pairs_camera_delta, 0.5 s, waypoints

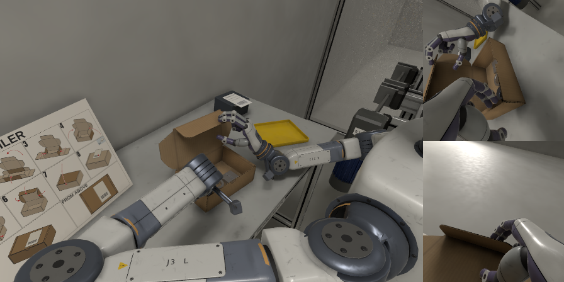R 30 -37 940, -98 -16 14, 5 -82 -57, 53, tips 15 17 124, 24 85 122, 7 86 124, -10 41 62, -22 39 56. L -37 147 824, -41 59 69, -52 47 -71, 44, tips 15 -17 124, 23 -76 125, 6 -76 125, -10 -40 66, -22 -40 59. Base. Camera 675, 7 -82 -57

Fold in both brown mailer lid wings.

R: position x=+4 y=+10 z=+1 rotation rx=-1.2 ry=+0.9 rz=-1.4 grip=-10 thumb thumb_x=+0 thumb_y=-1 thumb_z=+0 index index_x=+0 index_y=-14 index_z=+3 middle middle_x=-2 middle_y=-7 middle_z=+0 ring ring_x=+0 ring_y=+0 ring_z=+4 little little_x=+1 little_y=+0 little_z=+4 | L: position x=-2 y=+3 z=+0 rotation rx=-0.6 ry=-0.5 rz=-0.5 grip=-5 thumb thumb_x=+0 thumb_y=+0 thumb_z=+0 index index_x=-1 index_y=+10 index_z=-2 middle middle_x=+0 middle_y=-1 middle_z=+0 ring ring_x=-1 ring_y=+0 ring_z=+0 little little_x=+0 little_y=+0 little_z=+0 | base forward=+0 left=+0 turn_left=+0.0
